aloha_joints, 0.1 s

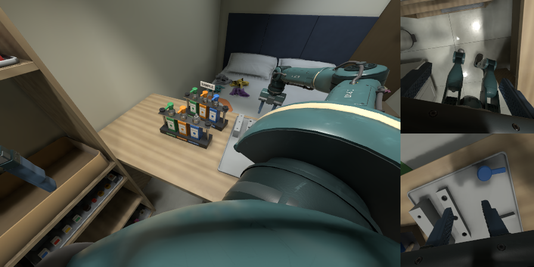R joints 60 96 -81 59 -75 73 38, 258 -731 109, 2 2 -100, -97 -23 -2, 46. L joints 155 26 -132 120 -39 67 -119, 334 112 331, 0 0 -100, 0 -100 0, 110. Torso joints 415. Base. Head -45 45. Camera 87 -58 545, 50 -50 -71, -71 -71 0
[2.700, 0.456, -2.297, 2.090, -0.687, 1.166, -2.086, 1.00, 1.039, 1.672, -1.414, 1.030, -1.304, 1.280, 0.663, 0.42, 0.415, 0.000, 0.000, 0.000, -0.786, 0.784]

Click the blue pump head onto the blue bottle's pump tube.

[2.700, 0.455, -2.297, 2.089, -0.687, 1.167, -2.085, 1.00, 0.990, 1.616, -1.475, 0.832, -1.198, 1.236, 0.661, 0.42, 0.415, 0.000, 0.000, 0.000, -0.784, 0.784]
